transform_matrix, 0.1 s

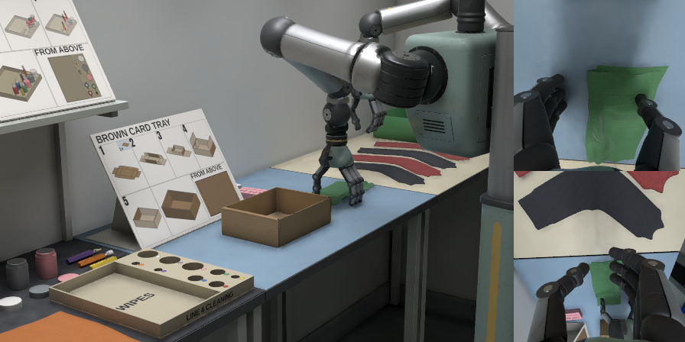R 550 -224 165, 1 0 -100, -98 -22 -1, 30, tips 0 -24 145, 23 23 147, 0 23 146, -23 23 147. L 436 32 18, -2 1 -100, 98 22 -2, 107, tips 0 65 144, 23 -60 147, 0 -60 147, -23 -60 147. Base. Camera -1010 1658 646, 71 -65 -25, -68 -74 -1
right matrix: 0.218 -0.976 0.005 0.550 -0.976 -0.218 0.005 -0.224 -0.003 -0.006 -1.000 0.165; gripper: 0.030; thumb: 0.000 -0.024 0.145; index: 0.023 0.023 0.147; middle: 0.000 0.023 0.146; ring: -0.023 0.023 0.147
left matrix: -0.217 0.976 -0.022 0.436 0.976 0.217 0.009 0.032 0.014 -0.019 -1.000 0.018; gripper: 0.107; thumb: 0.000 0.065 0.144; index: 0.023 -0.060 0.147; middle: 0.000 -0.060 0.147; ring: -0.023 -0.060 0.147
base: 0.000 0.000 0.000

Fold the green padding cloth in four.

right index: 0.023 0.023 0.146; middle: 0.000 0.022 0.146; ring: -0.023 0.022 0.147
left matrix: -0.217 0.976 -0.025 0.436 0.976 0.217 0.008 0.032 0.013 -0.022 -1.000 0.018; gripper: 0.122; thumb: 0.000 0.075 0.143; index: 0.023 -0.065 0.147; middle: 0.000 -0.065 0.147; ring: -0.023 -0.065 0.147
